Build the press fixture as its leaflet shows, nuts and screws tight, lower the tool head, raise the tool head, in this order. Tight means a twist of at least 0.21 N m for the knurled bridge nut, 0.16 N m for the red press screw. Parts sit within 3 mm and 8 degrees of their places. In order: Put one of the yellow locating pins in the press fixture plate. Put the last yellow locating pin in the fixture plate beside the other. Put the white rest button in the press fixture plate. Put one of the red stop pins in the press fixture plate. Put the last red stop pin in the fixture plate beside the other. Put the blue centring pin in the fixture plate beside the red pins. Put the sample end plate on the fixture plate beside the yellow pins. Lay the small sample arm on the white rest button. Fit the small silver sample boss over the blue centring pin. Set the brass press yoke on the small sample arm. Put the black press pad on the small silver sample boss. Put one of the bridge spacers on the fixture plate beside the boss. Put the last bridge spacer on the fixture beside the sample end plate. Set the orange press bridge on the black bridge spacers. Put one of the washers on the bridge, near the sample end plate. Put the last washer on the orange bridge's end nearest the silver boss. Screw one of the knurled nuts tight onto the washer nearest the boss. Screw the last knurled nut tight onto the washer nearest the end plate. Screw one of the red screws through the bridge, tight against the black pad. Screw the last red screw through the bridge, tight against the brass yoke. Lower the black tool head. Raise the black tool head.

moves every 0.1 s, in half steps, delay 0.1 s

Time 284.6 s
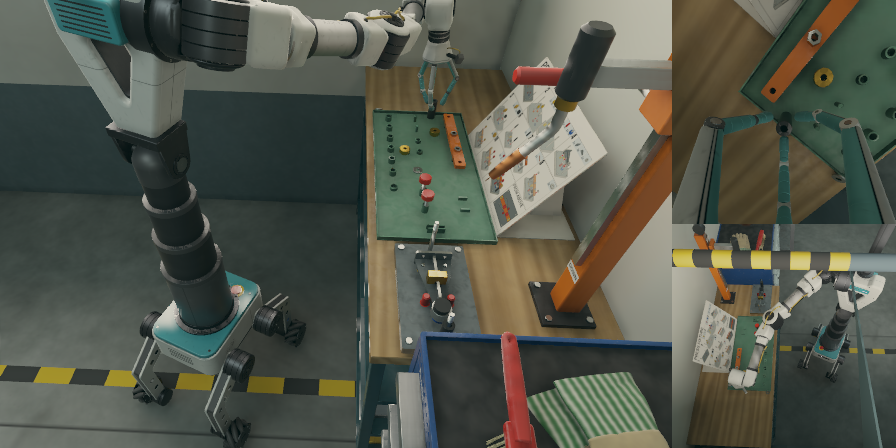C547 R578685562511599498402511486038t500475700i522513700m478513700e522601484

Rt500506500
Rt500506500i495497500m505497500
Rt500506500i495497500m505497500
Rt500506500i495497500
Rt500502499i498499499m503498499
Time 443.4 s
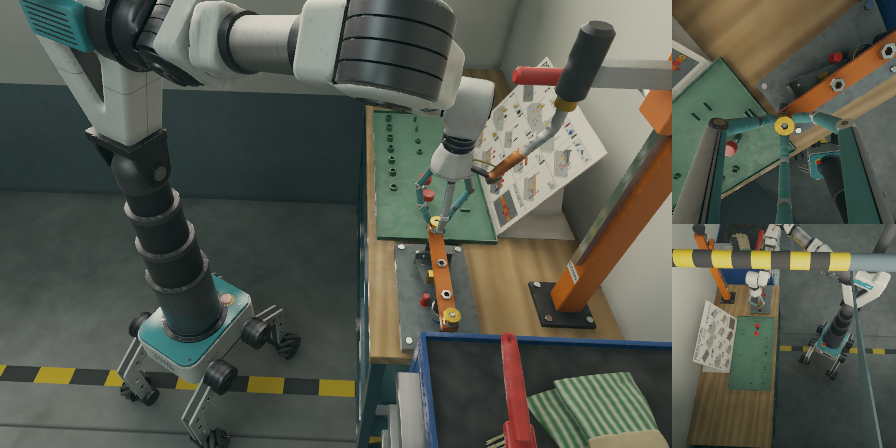C547 R556670416500600500401500484025t500481699i517510699m485510699e511546353

R496496500500658500500t500525491i468483486m530480485
R496496500500658500500t500528489i465481483m534478483
R495496498500656500500t500530488i463481482m535477481
R496496500500656500500
R496496500500656500500
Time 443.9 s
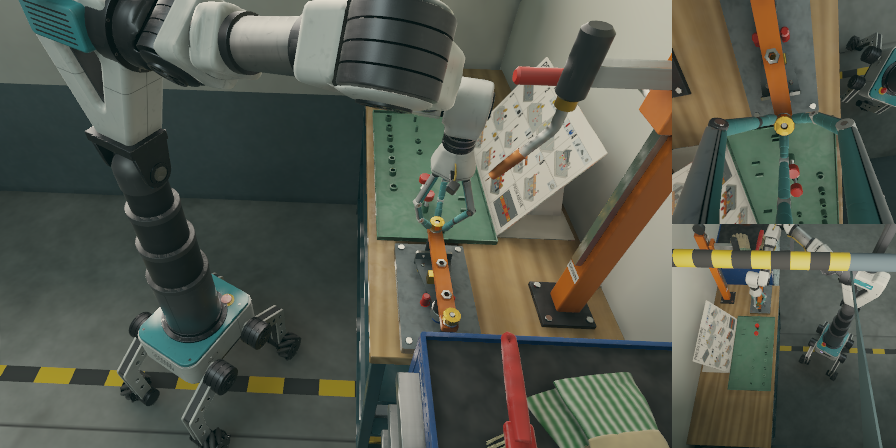C547 R556670416500600500442500581024t500482699i517510699m484509699e511546353

R494496501500658500500e502508499
R494496501500658500500
R494496501500658500500
R495496503500656500500
R496496502500656500500
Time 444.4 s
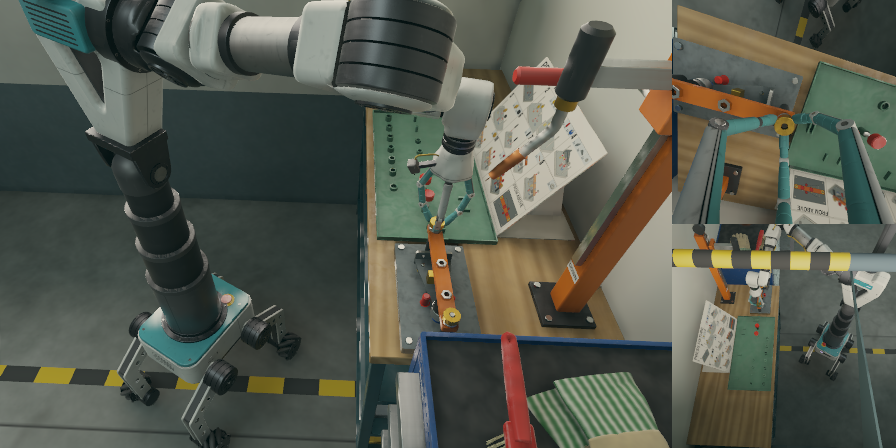C547 R556670416500600500548500588024t500482698i516510699m484509699e511546353

R496496502500656500500e502508499
R496496502500658500500
R496496502500658500500t500528489i465479482m536478481
R496496502500658500500
R496496502499656498500
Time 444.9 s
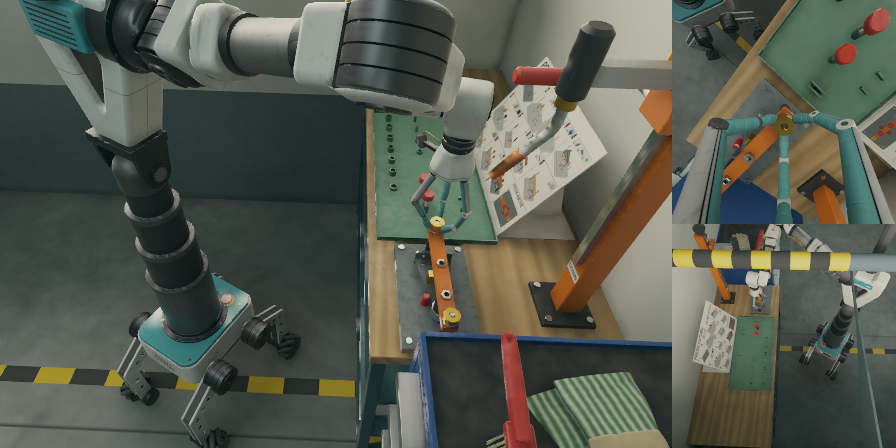C547 R556671416500600500600500496024t500482698i517510699m484510699e511546353

R496496502499656498500e502506499
R496496502499656498500
R498496501502658499500
R498496501502658499500
R498496501502648499500
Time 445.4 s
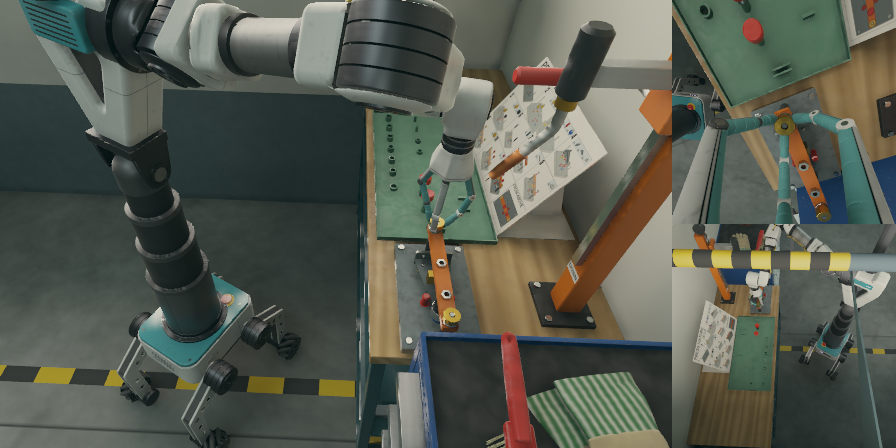C547 R556671416500600500540500408024t500482698i517510699m485510699e511546353

R498496501500606500500e501506497
R497496499500560500500
hold
hold
Ri463480482m535477481
